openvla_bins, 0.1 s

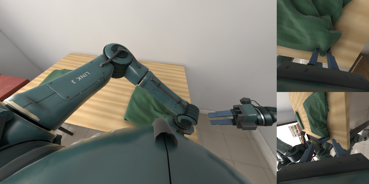R 330 120 410, -81 23 54, 55 62 55, 59. L 178 212 482, 2 64 77, 98 14 -14, 27. Base. Head 12 50. Camera 528, 0 -64 -77

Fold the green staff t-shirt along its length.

128 128 128 128 128 128 136 128 129 127 128 128 128 63 128 128 128 128 128
